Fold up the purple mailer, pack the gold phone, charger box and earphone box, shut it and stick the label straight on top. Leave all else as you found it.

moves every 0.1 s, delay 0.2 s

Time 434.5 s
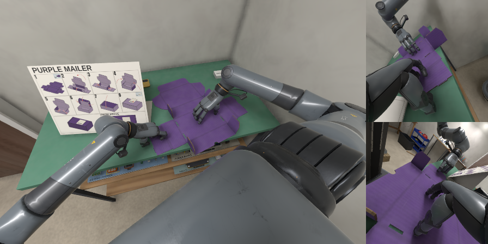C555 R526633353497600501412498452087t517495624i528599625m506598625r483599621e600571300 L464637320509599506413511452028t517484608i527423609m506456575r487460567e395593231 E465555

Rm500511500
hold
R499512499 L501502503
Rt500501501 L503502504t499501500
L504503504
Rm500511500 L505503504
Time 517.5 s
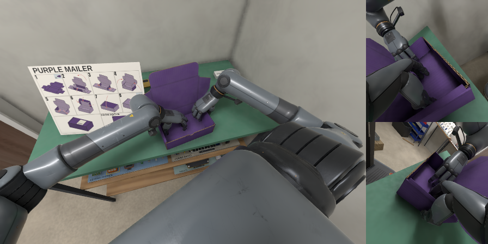C555 R521631352501599512408506460017t517533622i525566625m506566624r486565621e599583292 L488634332501600501408502460067t517494623i527411625m506410624r483408621e405578259 E465555

R502501503497500506500t502513496i499487496m500492497
R502501503497500507500t502514495i499486496m500491497r500498500
R502501503497500507500t502515495i499485496m500491497r500497499
R501501503498500505500t502516495m500490497
Rt503517494i499484495r500496499
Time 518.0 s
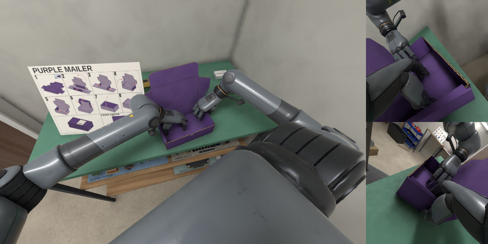C555 R522631352490599507408494461014t517534622i525565625m506565625r486565621e598586290 L488634332502600501408502460067t517495623i527411625m506410624r483408621e405578259 E465555

Rt503518493i499484494m500490496r500497499
hold
Rt503520493i499483494m500489496
R500500501501501501500t503521492
R500501500508501503500i499482493m500489495
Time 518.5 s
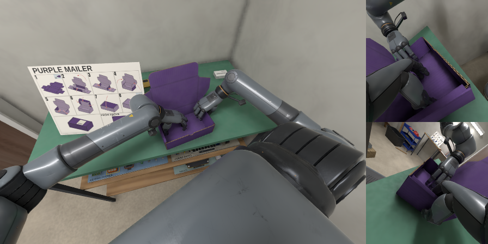C555 R522631352486599506409490461011t517535621i525563625m506564625r486564620e597587289 L488634332502600501408502460067t517495623i527411625m506410624r483408621e405578259 E465555

R500501499514501505500i499483494r500498500
R500501499517501505500t503519492i499485494m500490495
R500502499517501505500t503519493m500491496
R500502499517501505500i499486495r500498500
R500502499517501505500
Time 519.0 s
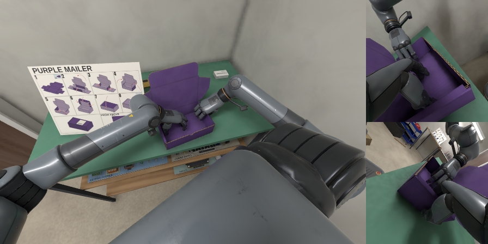C555 R522631352481595523409492460010t517535622i525562625m506562624r486563620e599589280 L488634332502600501408502460067t517495623i527411625m506410624r483408621e405578259 E465555

R499502499517501505500i499487496m500493497r500498500
R499502499518501506500
R499502499518501506500t503519493i499488496r500498499
R499503499517501505500
R499503500517500505500
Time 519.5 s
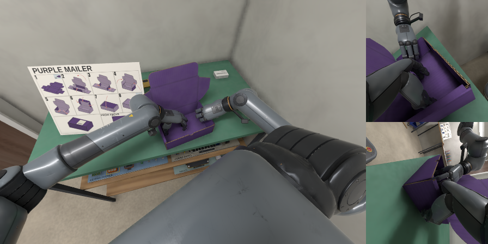C555 R522631352474581552408496460009t517535622i525560624m506560624r486561620e599591263 L488634332502600501408502461067t517495623i527412625m506410624r483408621e405578259 E465555

R499503500515500504500
R499506500509500502500
R499509500i499491497m500497499
R499512500503499502500t500521492
R499513500t500519492i499492496m500498499
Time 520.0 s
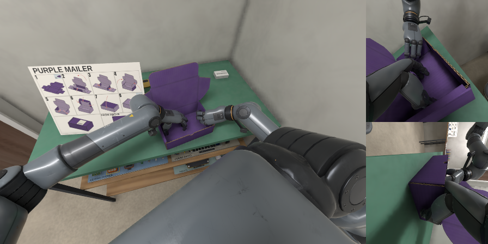C555 R522630352471564571408500462007t520534623i524557624m506558623r486559620e596593250 L488634332502600501408502460067t517495623i527411625m506410624r483408621e405578259 E465555

R499515500
R499516501
hold
Rt502519493
hold
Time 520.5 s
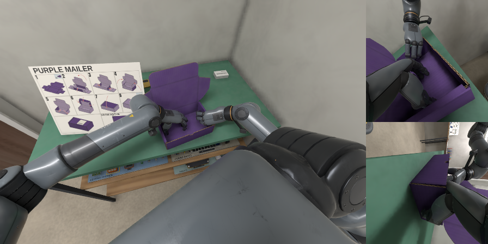C555 R522631352473565571407501463005t517534622i524555622m506556622r486559620e596593251 L488634333501600501408502460067t517494623i527411625m506410624r483408621e405578260 E465555

hold
R499509501t502517494i500494498
R499504501t501508498i500497499m500499500
R499499501t500499500i500501500m500501500
R499496501r500501500
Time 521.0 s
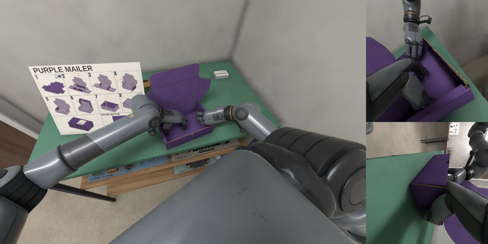C555 R522631352473565571407502463005t517535622i524555622m506557622r486559620e596593251 L488634333501600501408502460067t517494623i527411625m506410624r483408621e405578260 E465555

R499496501t499499500i500502500m500502500r500502500
R499497501501498502500t499499500i500502500m500503500r500503500 L497511499500500502500
R500491501494499498500t500497500i500504500m500504500r500505500 L498496498502500503500
R501482500487500495500t500491500i501510501m500510501r499508501 L498478498505500504500
R502478499483500493500t500492501i501510502m500510502r499508501 L500462500507500504500t500502500i500499500m500499500
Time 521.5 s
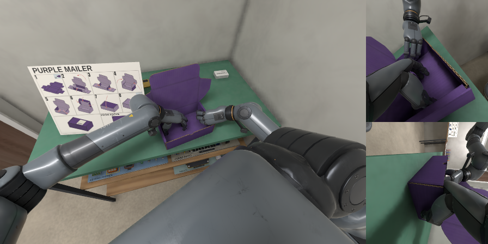C555 R522629351470563572408500461010t517531623i524558623m506559623r486561620e596593249 L488634332501600501408502460067t517495623i527411625m506410624r483408621e405578259 E465555

R503477498483500493500i501508502 L501456498507500504500
R503477498483500492500i500505501m500504501 L501456498507501503500
R502478499483500492500 L500459497507500503500t500502500i500498500m500499500r500499500
R502478500482500493500 L499464485503494501500
R503480501483501494500t500498500i500502500m500502500r500502500 L496470473499489499500
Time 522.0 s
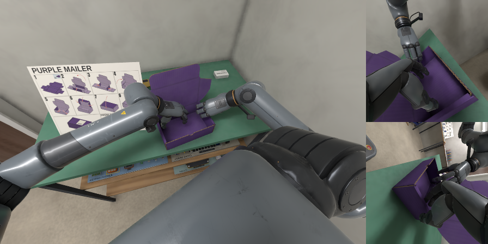C555 R523618349478583551408500461030t517523623i526569625m506570624r485570620e602587264 L487616331495599512408500461072t517497624i528409625m506408625r483408621e401571259 E465555

R506489510488508496500t500493500i501508500m500508500r499508500 L481478473498487498500
R510498521494515500500t500487500i501513500m500513500r499513501 L465485481498486497500
R512504526496518502500t500483500i502517500m500517500r498517500 L455491489497486497500
R512505528497519502500t500482500i502517500m500518500r498517500 L452493494497486498500
R512505528497519501500t500481500i502517500m500518500r499516500 L452494496497486498500
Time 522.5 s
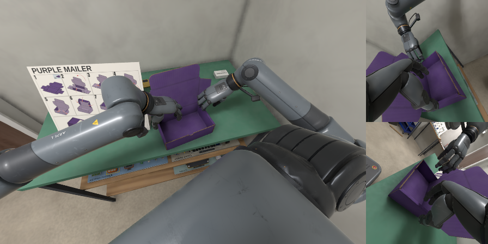C555 R526611353489595530404498471043t517517624i526577625m506577625r485577621e603582277 L479601321494599512417502445074t517499624i528408625m506408625r483408621e391568250 E465555

R513504528497519501500t500482499i501514500m500518500r499515500 L452495496497486498500
R513504527497519502500t500487498i501510499m500513500r499514500 L452495495497486498500
R512504527497519502500i501507498r499510500 L453494495497486498500e485490468
R512504527497519502500 L457495496497486498500e488489472
R513503528497519501500 L463496497497486498500
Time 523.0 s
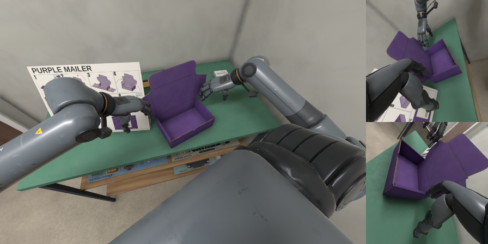C555 R533613368495596526400493506096t517490623i529602625m506604625r482602621e602584280 L454598318496600506434502425074t517499624i528408625m506408625r483408621e380566232 E465555

R513504528497519501500 L472497498497486498500
R512504528497519501500 L481497498498487498500
R513504528497519502500 L490499499499492499500
R513504527497519502500
R513504527497519501500
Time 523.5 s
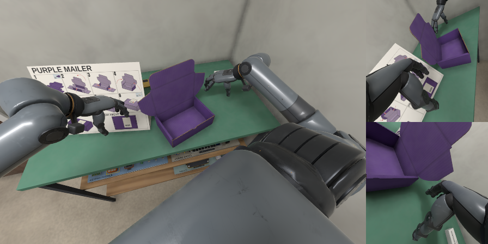C555 R540615382500598520409492541096t516488622i529602625m506606625r482608621e600584286 L436595316500600500455500410074t517499624i528408625m506408625r483408621e376562220 E465555

R512504528497519501500
R512503528498519501500
R513503527498519502500
R513503527497519502500
R513503528497519501500
